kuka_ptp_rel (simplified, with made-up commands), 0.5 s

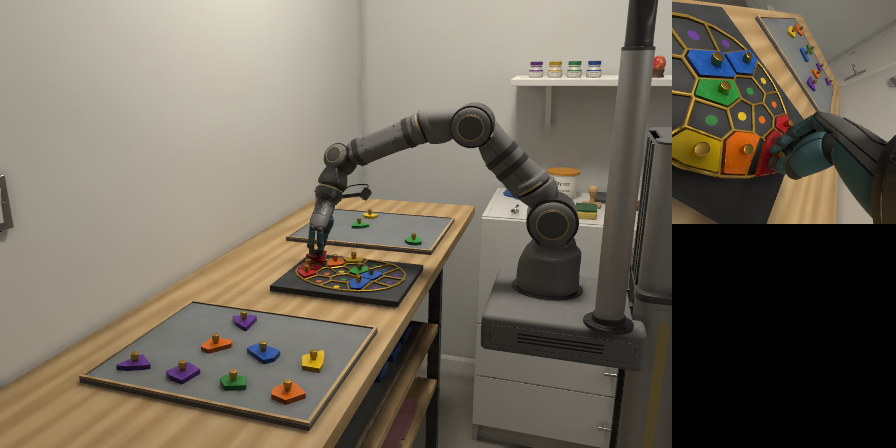R joints -3 34 -1 78 36 60 -103, 560 105 55, 16 -12 -98, 8 99 -10, 3, tips 13 30 104, 21 44 105, 5 48 106. Torso joints 526. Base. Camera 29 1360 512, 35 -90 -28, -93 -36 -2

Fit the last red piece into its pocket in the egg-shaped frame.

PTP_REL {A1 0.96, A2 0.88, A3 0.97, A4 0.12, A5 0.61, A6 0.32, A7 -3.26}
GRIP(0.0)
